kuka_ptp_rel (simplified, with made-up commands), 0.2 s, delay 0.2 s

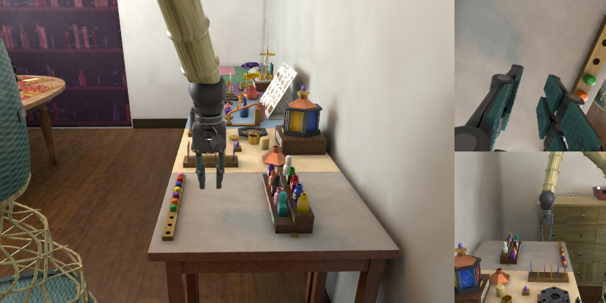R joints 137 20 20 120 -56 -34 -20, 631 -178 96, 0 -1 -100, -96 30 -1, 29. Torso joints 460. Camera 430 -912 494, 29 87 -39, 95 -32 0

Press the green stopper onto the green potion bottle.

PTP_REL {A1 0.77, A2 -3.03, A3 -2.10, A4 3.84, A5 -2.28, A6 5.03, A7 3.98}
